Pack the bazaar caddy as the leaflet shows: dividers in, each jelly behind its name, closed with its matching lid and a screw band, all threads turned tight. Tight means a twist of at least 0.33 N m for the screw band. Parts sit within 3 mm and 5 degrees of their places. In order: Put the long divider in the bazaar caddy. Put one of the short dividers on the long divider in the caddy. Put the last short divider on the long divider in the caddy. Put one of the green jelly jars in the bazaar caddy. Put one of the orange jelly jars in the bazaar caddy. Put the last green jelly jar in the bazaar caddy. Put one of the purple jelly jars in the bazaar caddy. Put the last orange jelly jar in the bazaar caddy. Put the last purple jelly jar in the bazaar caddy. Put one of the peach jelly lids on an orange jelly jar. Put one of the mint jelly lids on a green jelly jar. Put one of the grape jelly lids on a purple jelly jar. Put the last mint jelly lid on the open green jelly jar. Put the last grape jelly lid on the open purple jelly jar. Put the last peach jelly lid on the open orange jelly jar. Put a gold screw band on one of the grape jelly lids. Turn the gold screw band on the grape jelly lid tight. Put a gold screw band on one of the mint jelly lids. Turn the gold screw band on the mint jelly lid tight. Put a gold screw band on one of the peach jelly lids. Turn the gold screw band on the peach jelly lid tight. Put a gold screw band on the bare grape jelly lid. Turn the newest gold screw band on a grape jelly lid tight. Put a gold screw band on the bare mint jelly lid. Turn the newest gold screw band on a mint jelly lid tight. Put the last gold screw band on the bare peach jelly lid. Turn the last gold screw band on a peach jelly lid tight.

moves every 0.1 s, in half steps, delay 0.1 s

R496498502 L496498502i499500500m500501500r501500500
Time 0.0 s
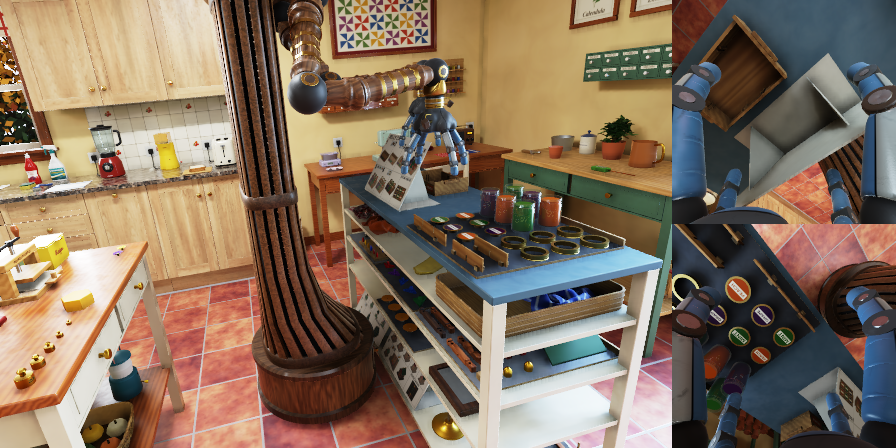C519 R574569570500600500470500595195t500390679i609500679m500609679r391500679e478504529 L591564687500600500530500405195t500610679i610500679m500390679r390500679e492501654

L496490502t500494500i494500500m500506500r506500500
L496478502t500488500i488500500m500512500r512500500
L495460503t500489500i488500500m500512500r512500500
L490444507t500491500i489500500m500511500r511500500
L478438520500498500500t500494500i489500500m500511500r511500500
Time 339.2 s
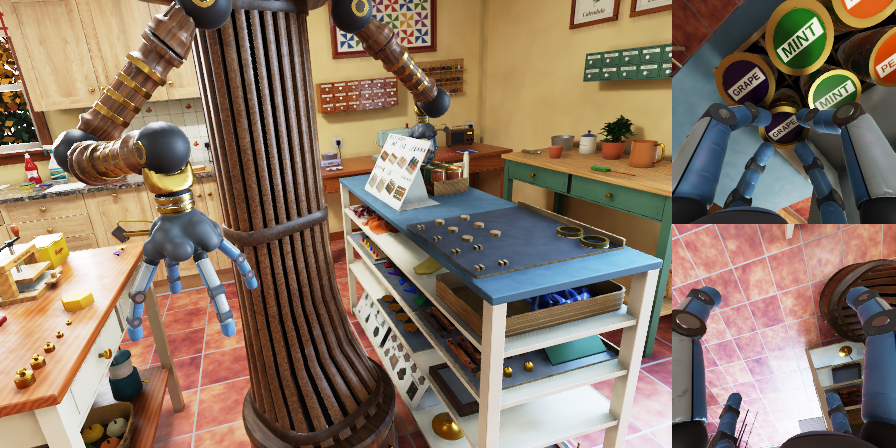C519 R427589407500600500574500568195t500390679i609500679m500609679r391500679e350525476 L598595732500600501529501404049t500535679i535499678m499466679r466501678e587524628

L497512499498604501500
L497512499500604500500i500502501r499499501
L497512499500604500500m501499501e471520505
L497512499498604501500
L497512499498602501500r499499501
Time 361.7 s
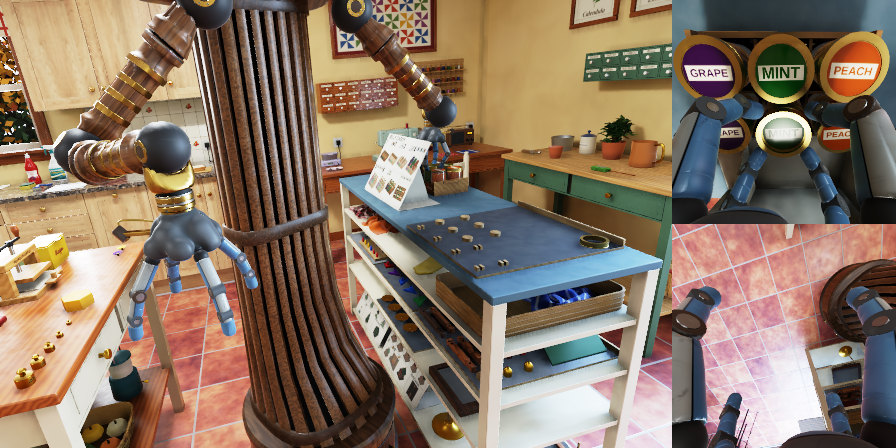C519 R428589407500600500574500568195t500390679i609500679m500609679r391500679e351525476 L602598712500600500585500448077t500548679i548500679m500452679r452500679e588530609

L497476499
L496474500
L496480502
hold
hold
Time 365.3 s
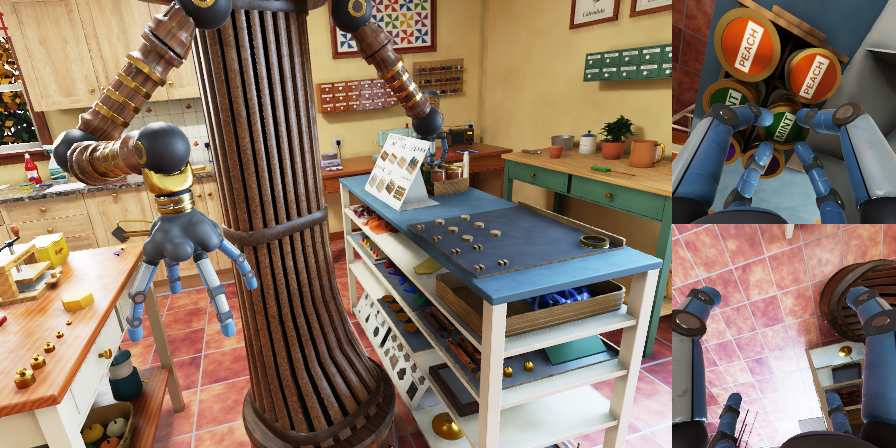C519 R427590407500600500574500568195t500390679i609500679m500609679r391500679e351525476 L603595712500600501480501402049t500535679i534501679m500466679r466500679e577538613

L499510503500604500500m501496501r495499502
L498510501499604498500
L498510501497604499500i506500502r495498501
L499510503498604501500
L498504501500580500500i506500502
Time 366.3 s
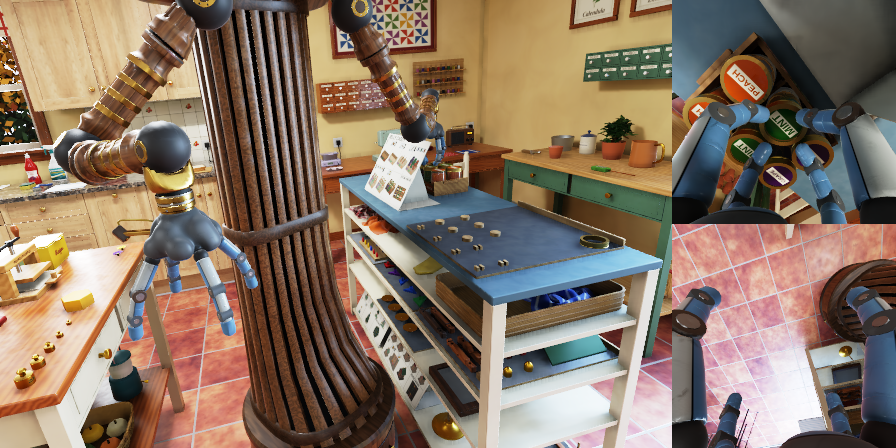C519 R428589407500600500574500568195t500390679i609500679m500609679r391500679e350525476 L603593713500600500410500457052t500535679i539500680m500463680r463499680e567543617

L496500502500398500500i497500499
L498498501500400500500
L498498501500398500500
L498498501500396500500
L498500501500394500500e545472487
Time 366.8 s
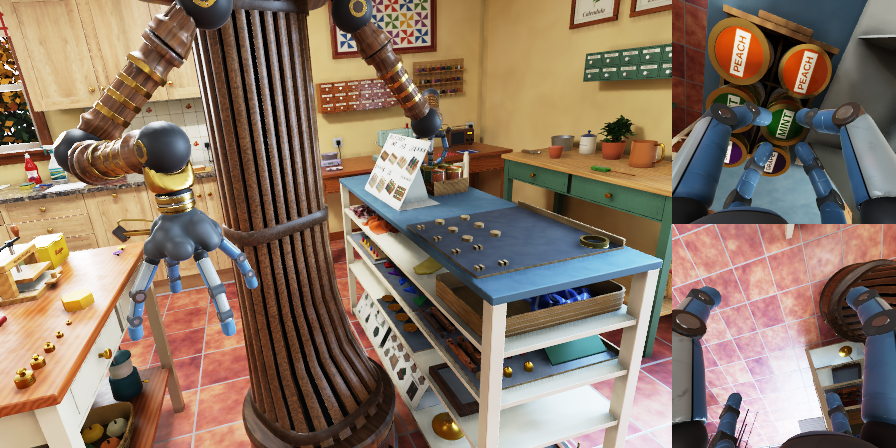C519 R428589407500600500574500568195t500390679i609500679m500609679r391500679e350525476 L603593713500600500487500401050t500535679i535500679m500465679r465500679e576539613

L500500500500394500500
L500498500500394500500
L498498501500394500500
L497498499500408500500
L496498500499448503500
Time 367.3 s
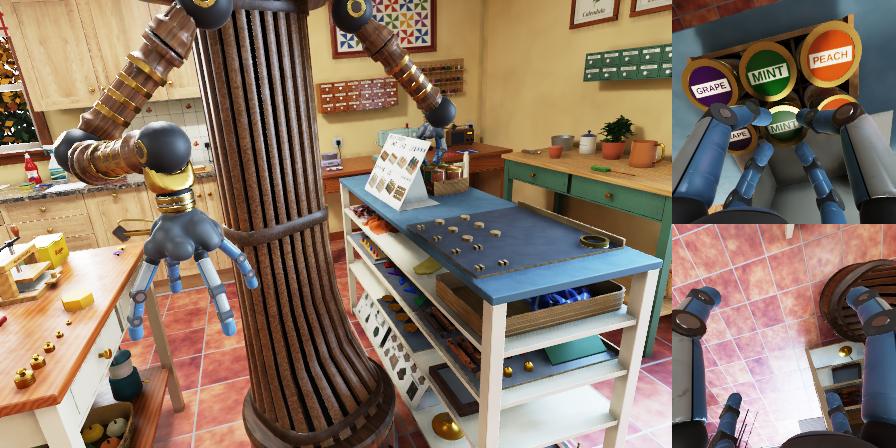C519 R428589407500600500574500568195t500390679i609500679m500609679r391500679e350525476 L603593713501600500577499437050t500535679i535500679m500465679r465500679e588531610

hold
hold
L498512501
L498524501502508499500
L496518502502546499500
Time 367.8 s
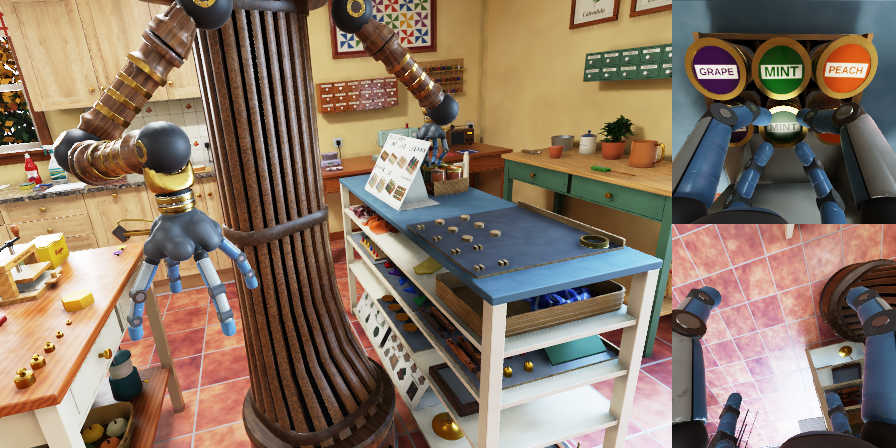C519 R428589407500600500574500568195t500390679i609500679m500609679r391500679e350525476 L603595712500600500585500448050t500535679i535500679m500465679r465500679e590529610

L498510501500586500500
L496510502500604500500m501500500r501499500
L497510504499610498500
L497510504497610499500e461526512
L499510503498608501500e463522511
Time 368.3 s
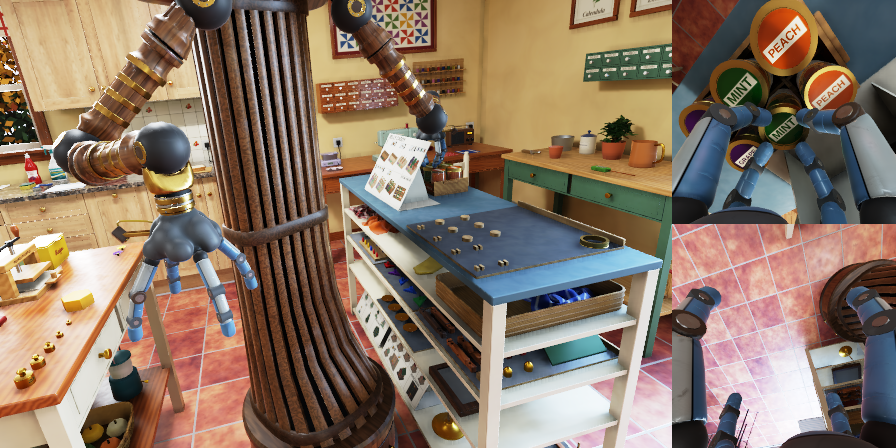C519 R427590407500600500574500568195t500390679i609500679m500609679r391500679e351525476 L603595712500600500517501401050t500535679i535500678m500465679r465501678e581536612

L498510501500606500500r501498501e461522512
L496510502499604498500
L496510502497604499500m500500501
L498510501498604501500i501500501
L498510501500604500500r500497500
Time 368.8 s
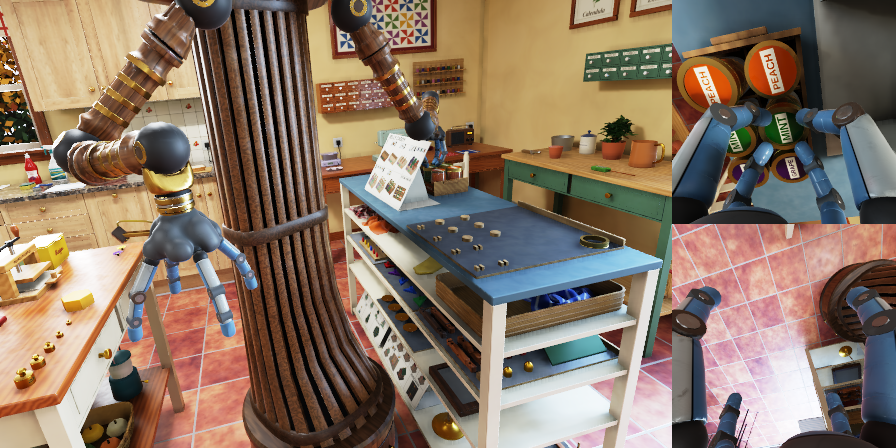C519 R427590407500600500574500568195t500390679i609500679m500609679r391500679e351525476 L602595713500600500426500433050t500535679i535500679m500465679r466501679e571541615

L498510501499602498500r500497500
L498500501498572501500
L498488501t500500499
L501484502500476500500r499501501
L499488503499428498500r499502500
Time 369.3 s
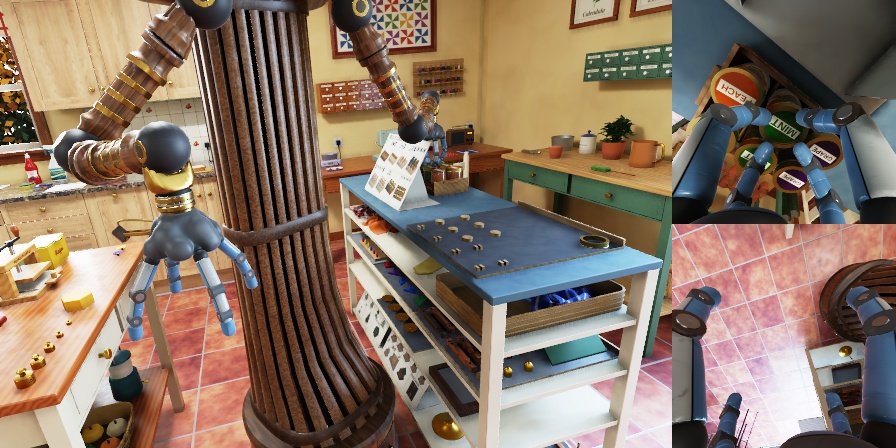C519 R428589407500600500574500568195t500390679i609500679m500609679r391500679e350525476 L603594713500600500401500484050t500535679i535500679m500465679r466498679e565544618

L497496499500404500500i499500500
L497498499500398500500e535484485
L498500501500398500500
L500498500500398500500
L498500501501398502500
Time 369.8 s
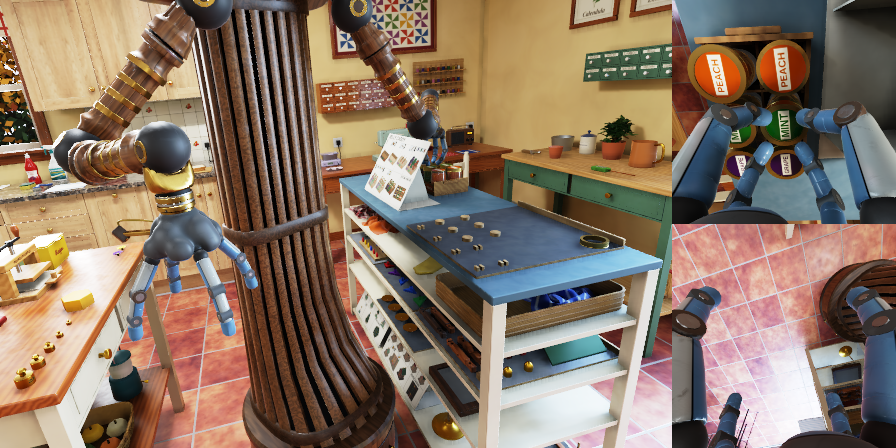C519 R428589407500600500574500568195t500390679i609500679m500609679r391500679e350525476 L603594713500600500453500412050t500535679i535500679m500465679r465500679e573540615

L498498501500396500500
L498498501500394500500
L498498501498394501500
L498500501498394501500e546466489
L498500501501394502500
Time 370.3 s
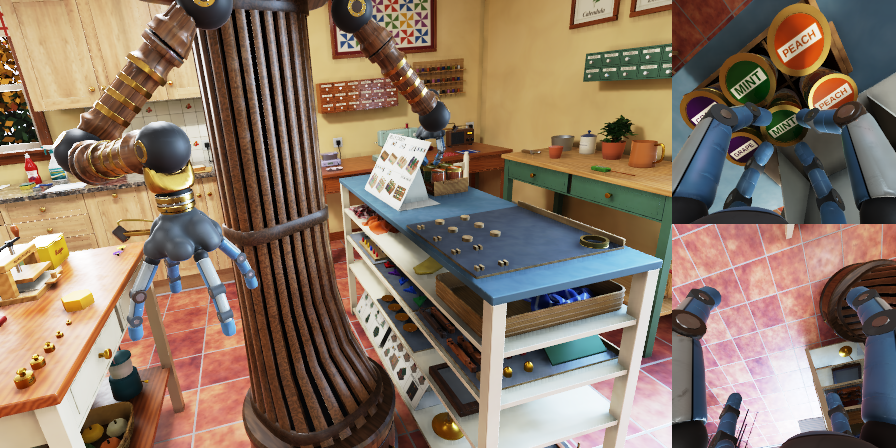C519 R428589407500600500574500568195t500390679i609500679m500609679r391500679e351525476 L603593713501600499550499414050t500535679i535500679m500465679r465500679e583534612

L499504498501414502500
L498516501500456500500
L496520502500506500500
L496510502500554500500
L497510499500580500500i501500500m501499500
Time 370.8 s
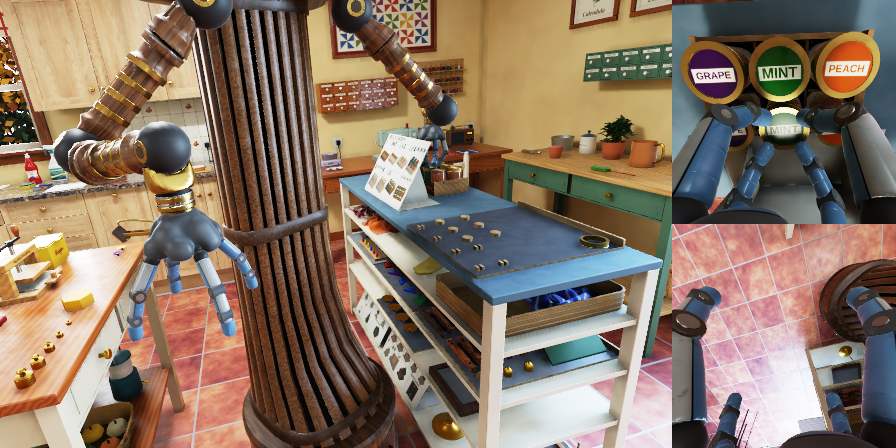C519 R428589407500600500574500568195t500390679i609500679m500609679r391500679e351525476 L603596713500600500580500440049t500535679i534500679m499466679r466501679e589529610

L498510501500588500500
L496510502498590501500m502499500
L496510502498590501500r499499501
L498510501497590499500e469520509
L498510501497590499500i501500501m501498501r499498501e471518510
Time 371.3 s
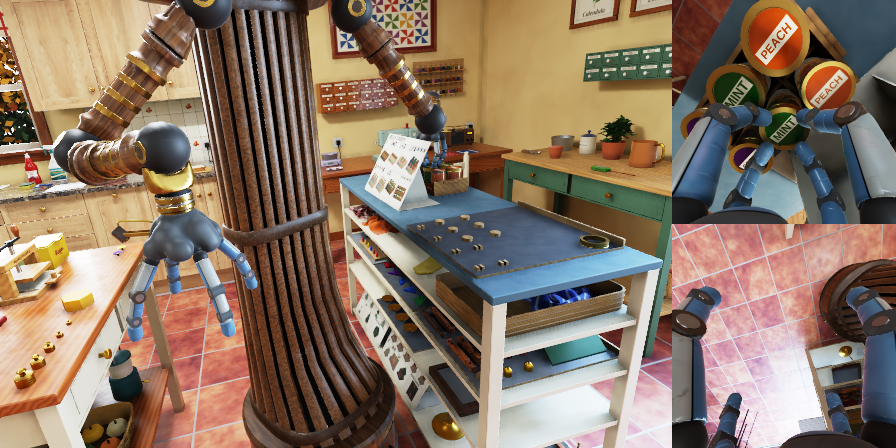C519 R427589407500600500574500568195t500390679i609500679m500609679r391500679e350525476 L603596712500600501510501401049t500535679i534500678m500466678r466501678e580537612

L498506501500574500500
L498496501500538500500
L498492501r499498501
L499492503m499500500
Lr500501500
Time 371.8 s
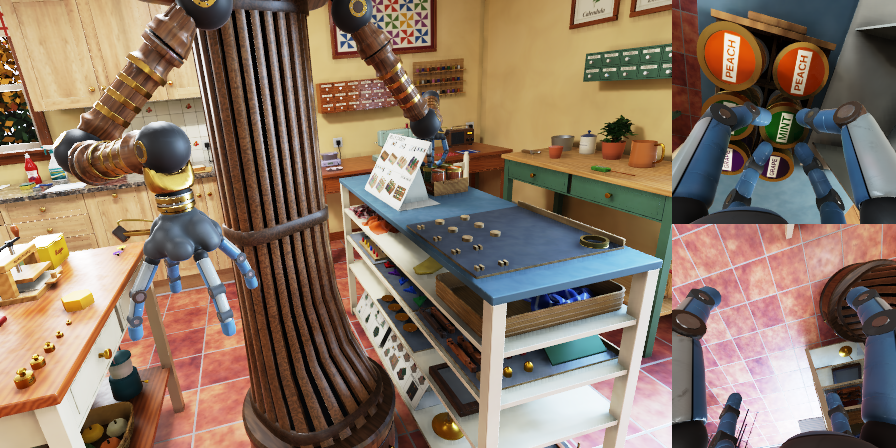C519 R428589407500600500574500568195t500390679i609500679m500609679r391500679e350525476 L603595713500600501469500405051t500535679i535500679m501464679r465499679e575540613

hold
Li499500500m500501500
L497500499t500505501i505500500m500495500r495500500
Lt500510501i509500500m500491500r490500500
L496502500t500509500i509500500
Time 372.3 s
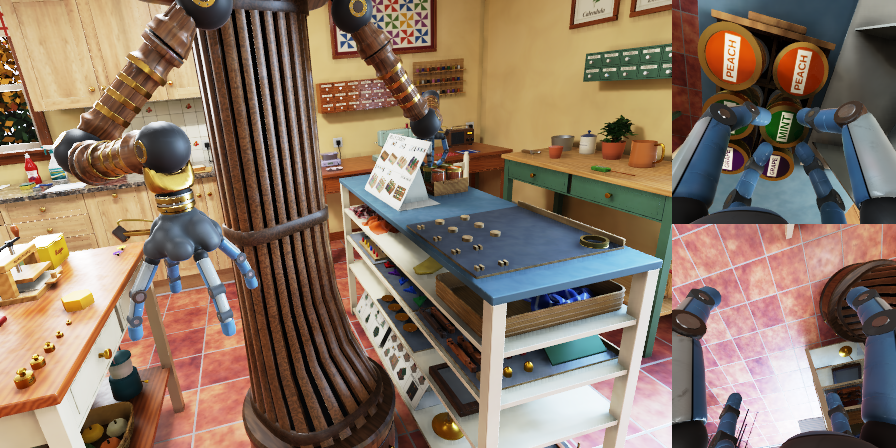C519 R428589407500600500574500568195t500390679i609500679m500609679r391500679e350525476 L603595712500600500469500405055t500538679i537500679m500463679r463500679e575539613

L496504500
L498506501
L498508501
L498508501
hold
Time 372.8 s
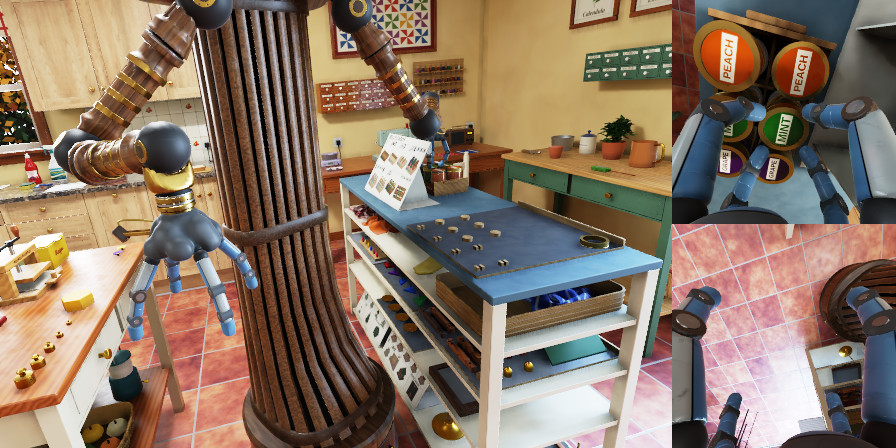C519 R428589407500600500574500568195t500390679i609500679m500609679r391500679e350525476 L602597712500600500469500405069t500545679i545500679m500456679r455500679e575540613

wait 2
Lt500495500i494500499m500506499r506500499
hold
Lt500495500i495500500m500506500r506500500
Lt500498499i496500499m500504499r504500499
Lt500496498i493500497m500507497r507500497
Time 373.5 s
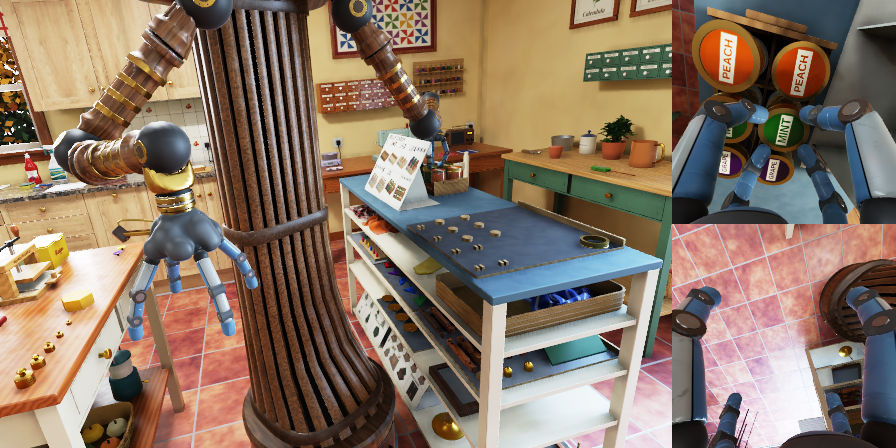C519 R428589407500600500574500568195t500390679i609500679m500609679r391500679e350525476 L602597712500600500469500405061t500540679i540500679m500460679r460500679e575540613

Lt500495498i491500497m500509497r508500497
Lt500495499r507500498
L497502499i492500497m500508497r508500497
L497506499497502499500t500497499i491500497m500509497r510499497
L497514499497506499500t500497499i489500496m500510496r511499496
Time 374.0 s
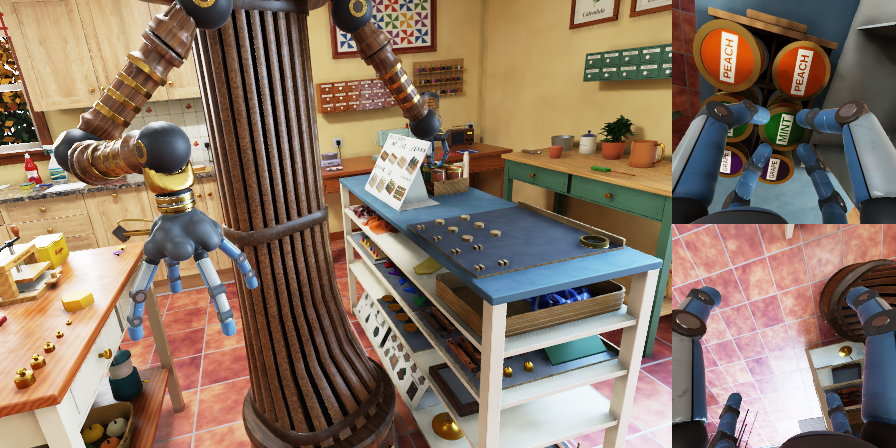C519 R428589407500600500574500568195t500390679i609500679m500609679r391500679e350525476 L603597713500600501469501405053t500535677i538500678m500462678r462501678e575540613

L496524497500516500500t500496499i488500496m500512496r512499496
L496532497500534500500t500495498i487500495m500513495r513499495
L497536499498546501500t500495498i486500495m500514495r514499495
L500538500498550501500t500494498i485500494m500516494r516500494
L501536502498544501500i484500494m501517494r517500494
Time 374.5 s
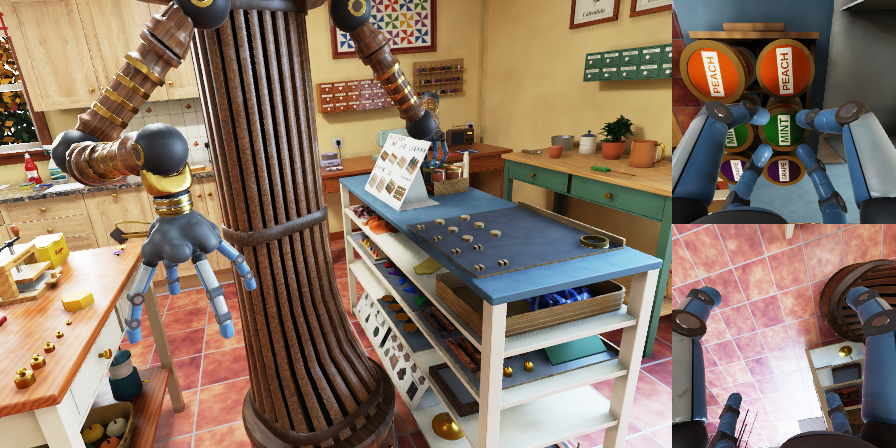C519 R427590406500600501574500568195t500390679i609500679m500609679r391500679e351525476 L603597712500600501444501417052t500534676i538499678m499462678r461501678e572541614

L501536502496526502500t500493497i483501493m501518493r518499493
L498536501t500492497i482500493m501519492r520499492
L496536500497494499500t500490496i481500492m501520492r521499492
L493532499497488499500t500489496i479500492m502521491r522498491
L495522498498492501500i478500491m501522491r523499491
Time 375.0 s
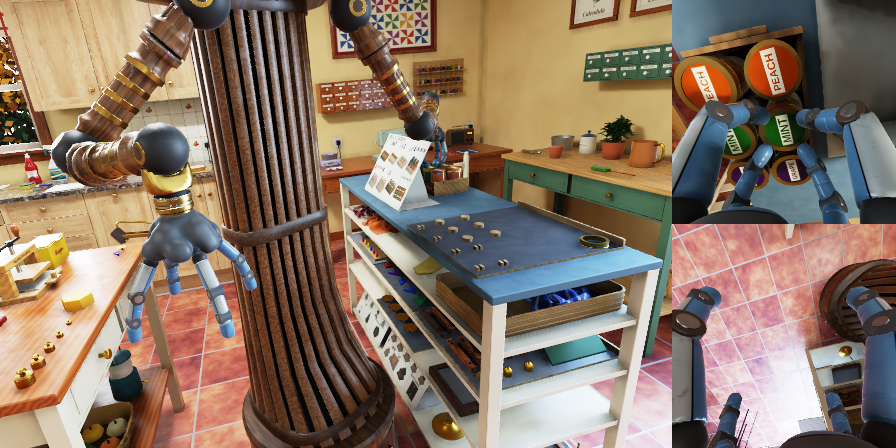C519 R427590406500600500574500568195t500390679i609500679m500609679r391500679e351525476 L603597713500600501434501425052t500535676i538500678m500463678r462501678e571541615

L496518497498496501500t500488495i476499490m500523490r524499490
L497516499
hold
Lt500489496i477499491m499522491r522500491
hold
L496522497t500490496i478499491m499521491r521500491
L496530497498502501500t500491496i480499492m499520492r520500492
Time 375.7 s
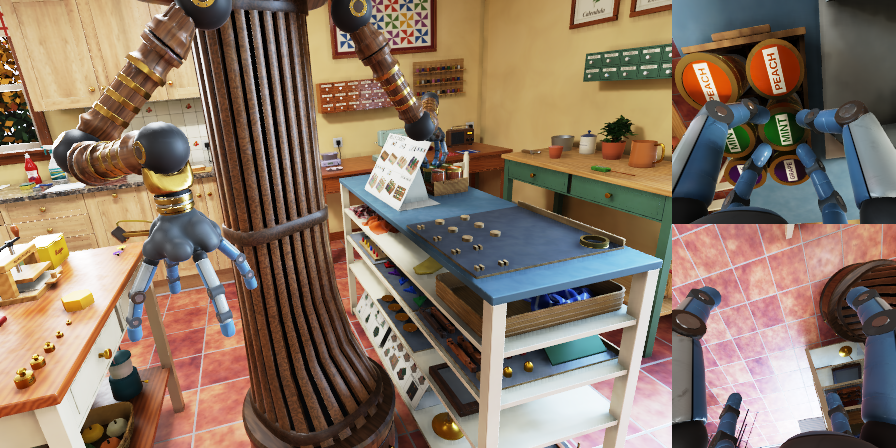C519 R427589407500600500574500568195t500390679i609500679m500609679r391500679e350525476 L602597713500600500436501423052t500534677i539501678m501463678r462500678e571542615

L497536499498508501500t500492496i481499492m499519492r519500492
L500536500498518501500t500492497i482500493m500518493r518500493
L500536500498522501500i481500493
L501536502498518501500t500490496i480500492m501520491r521499492
L498536501498508501500
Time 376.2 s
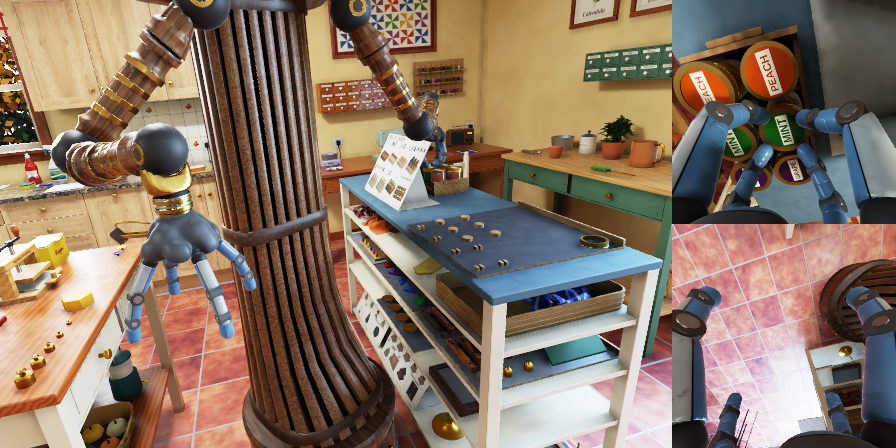C519 R427590406500600501574500568195t500390679i609500679m500609679r391500679e351525476 L603597712500600501428501430052t500535677i538500678m498463678r461501678e570542615

L496536500498496501500
L494532501497490499500i480501492m502521491r523498491
L494522501497492499500
L496518500498494501500
hold
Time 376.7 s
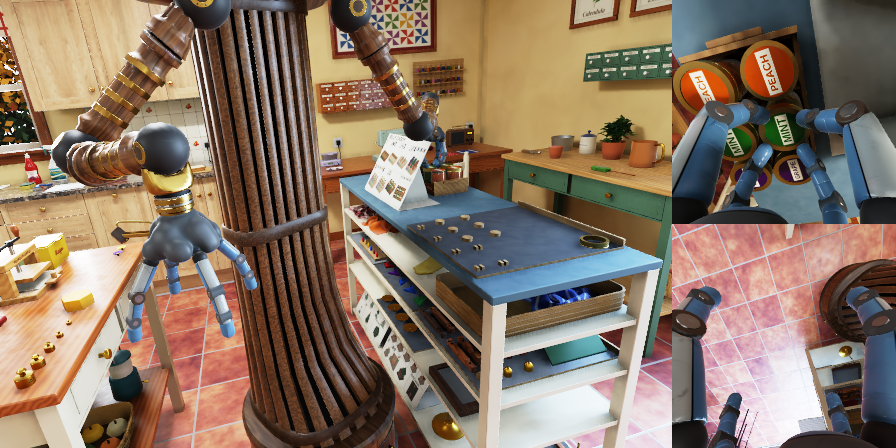C519 R427590407500600500574500568195t500390679i609500679m500609679r391500679e351525476 L603597713500600501430501429052t500535677i538501678m500463678r462501678e570542615

L496516497
hold
Lr521499492
L496522500m500520492r520499492
L496530500498502501500i480499492
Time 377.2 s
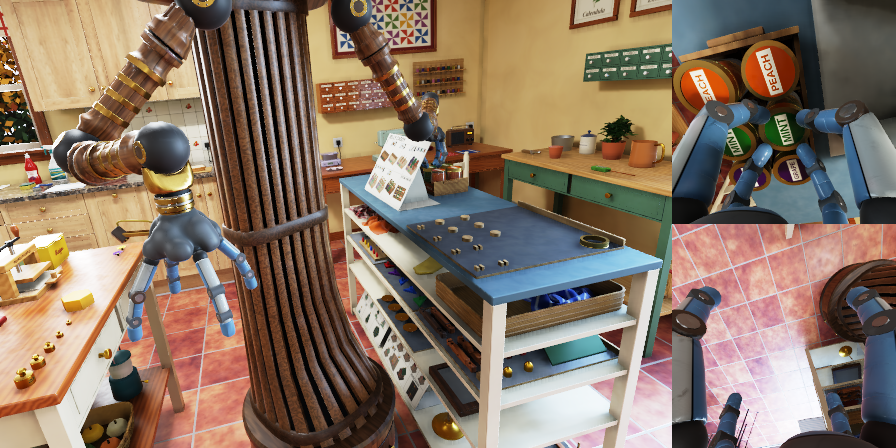C519 R427589407500600500574500568195t500390679i609500679m500609679r391500679e350525476 L603597713500600501431501428052t500535677i538501678m500463678r462501678e570542615

L497536499498510501500t500491496
L500536500498520501500
L501536502498522501500
L499536503498518501500
Lt500489496i480501492m503521491r524497491
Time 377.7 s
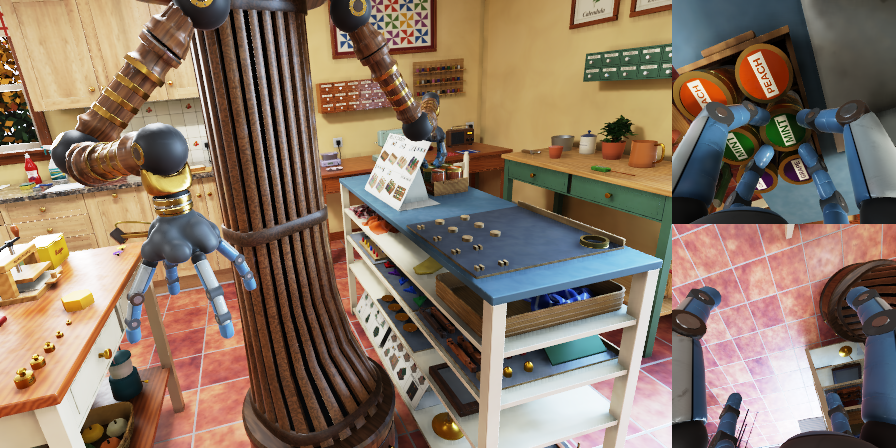C519 R427590406500600501574500568195t500390679i609500679m500609679r391500679e350525476 L603597712500600501423501437052t500535677i537499677m497463678r460503678e569542616

L494536501497498499500t500488495i479501491m504522490r525497490
L494532501497490499500t500487495i478501491
L494522501497492499500
L496518500
L496516500
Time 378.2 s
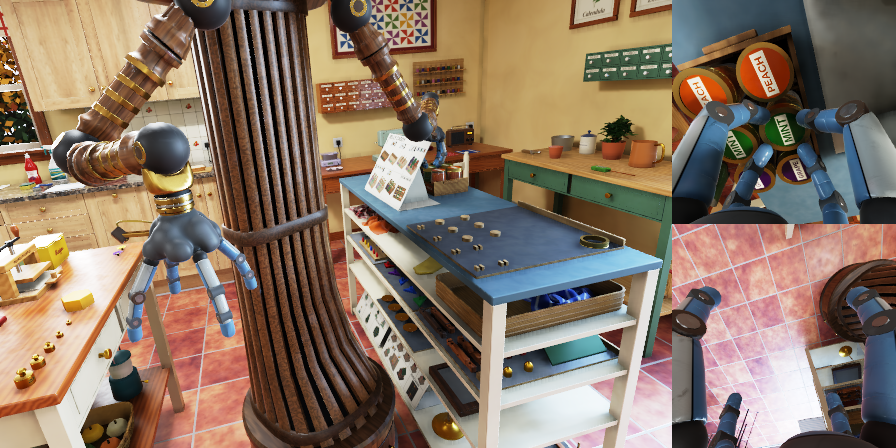C519 R427590407500600500574500568195t500390679i609500679m500609679r391500679e351525476 L603597712500600501425501433052t500535677i538500678m499463678r461501678e569542616

Lt500489496i479500491m501521491r522498491
hold
Lt500490496i480500492m501519492r520499492
Lt500492497i482500493m501517493r518499493
L496514500t500499499i492500497m501508497r509499497
L496510500t500508501i504500500m501496500r497499500
L498506501t500512502i509500501m501491501r492499501
L498500501t500513502i510500501m501489501r490499501
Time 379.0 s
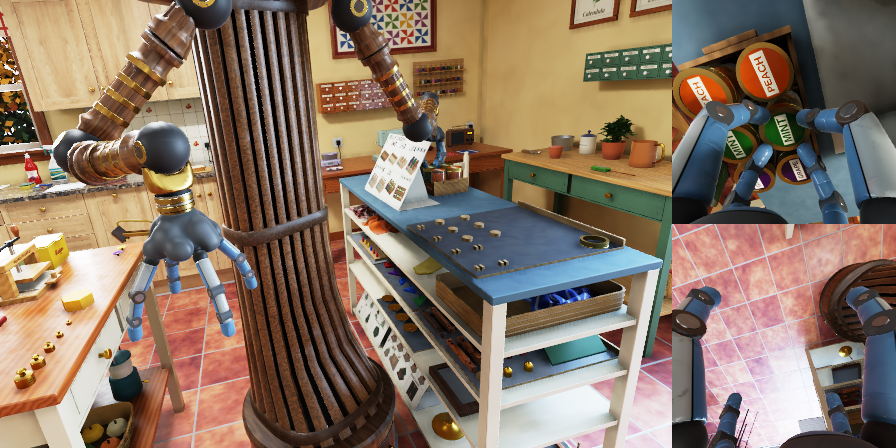C519 R427589407500600500574500568195t500390679i609500679m500609679r391500679e350525476 L602597712500600500425501434053t500536677i538500678m499463678r462501678e569543615

L498490501i509500501m500489501r490499501
L498478501t500502500i503500500m500496500r497500500
L498474501t500499500m500501500
L497478499i499500500m500502500
Li499500500r501500500
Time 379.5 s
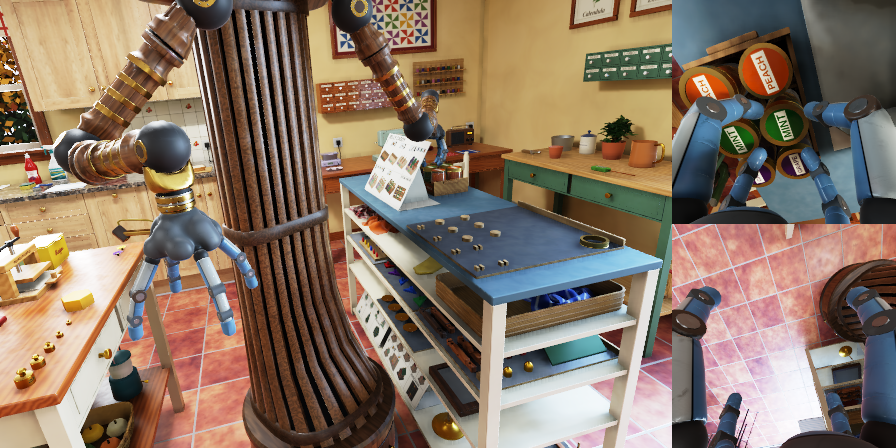C519 R428589407500600500574500568195t500390679i609500679m500609679r391500679e350525476 L602593712500600500425500434076t500548679i548500679m500452679r452500679e570542616

L498498501
hold
hold
L500488496t500502500i502500500m500498500r498500500
L503478487500498500500e510498488
L512476465t500502500m500498500
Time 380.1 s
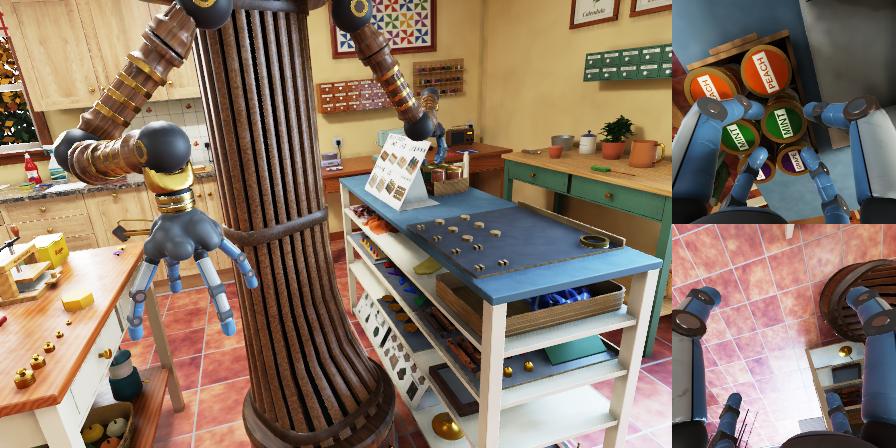C519 R428589407500600500574500568195t500390679i609500679m500609679r391500679e350525476 L602591712500600500425500434075t500547679i547500679m500453679r453500679e570542616

L523478438500498500500
L532488411500496500500
L538502392498496501500
L541508384498496501500
L540510382498494501500
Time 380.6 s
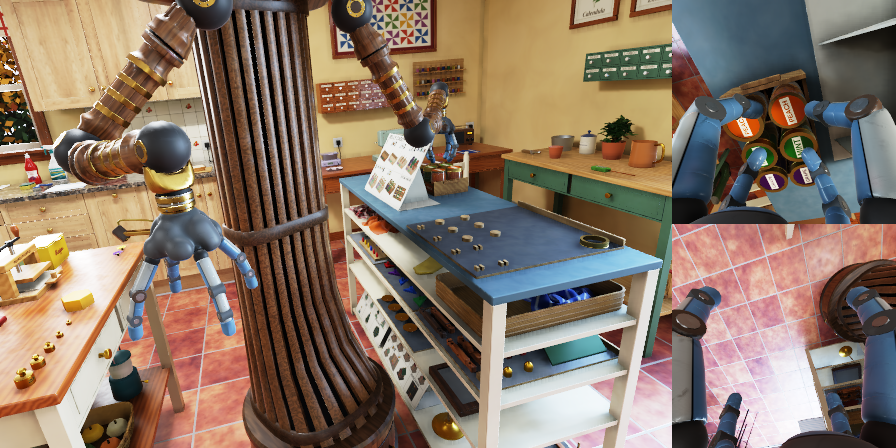C519 R428589407500600500574500568195t500390679i609500679m500609679r391500679e350525476 L610587693500600501427501431078t500549679i549500679m500451679r451500679e567547602

L540510382497494499500
L543510383497496499500
L543510383497496499500
L543510383496494500500
L543510383
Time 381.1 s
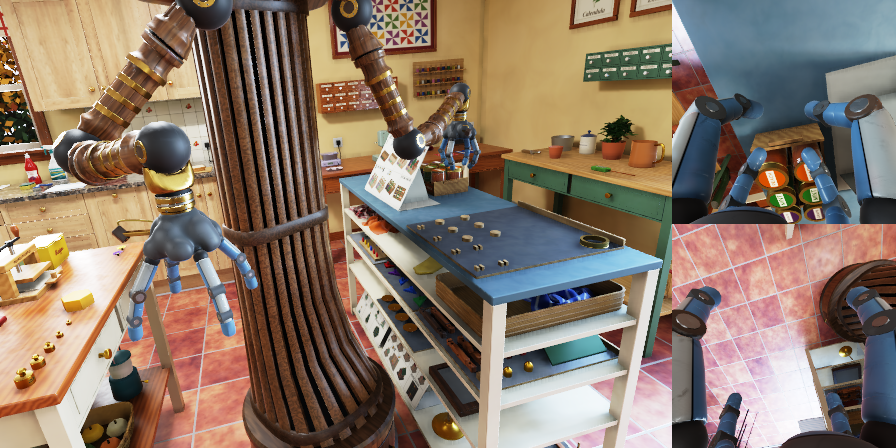C519 R428589407500600500574500568195t500390679i609500679m500609679r391500679e350525476 L622589660500600502431501428078t500549679i549500679m500451679r451500679e555553587

L543510383497496499500
L543510383497494499500
L543510383
L543510383496496502500e498496463
L543510383498494501500e505494460
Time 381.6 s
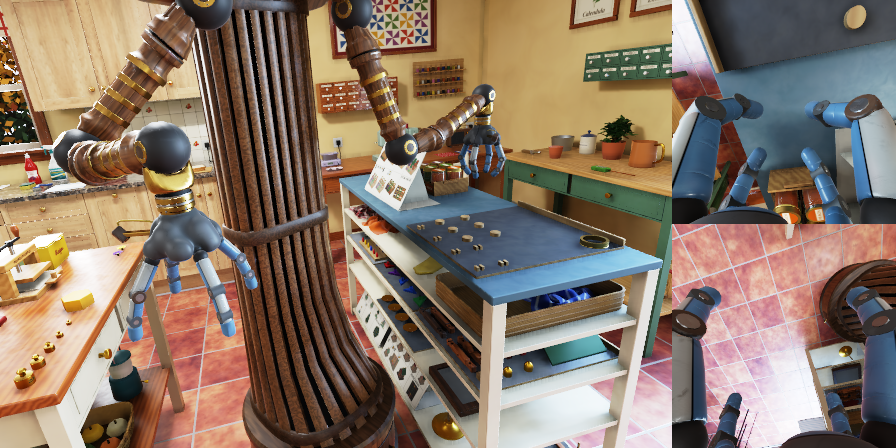C519 R428589407500600500574500568195t500390679i609500679m500609679r391500679e350525476 L634592627500600501434501425078t500549679i549500679m500451679r451500679e548555579

L545508382497494499500
L543508383497496499500
L544508385497496499500
L542510386498496501500
L544508385500496500500
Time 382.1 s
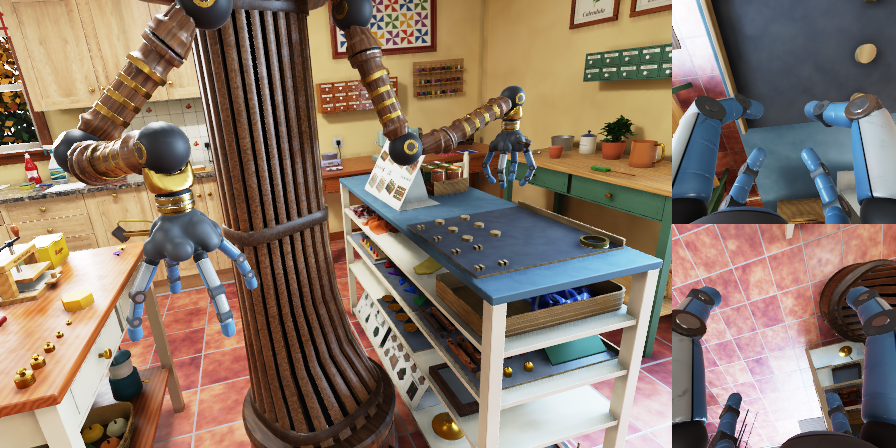C519 R427589407500600500574500568195t500390679i609500679m500609679r391500679e350525476 L646595594500600500438500421078t500549679i549500679m500451679r451500679e550553568

L544506385499494498500
L543506383
L541508384499496498500
L542508386499494498500
L544506385
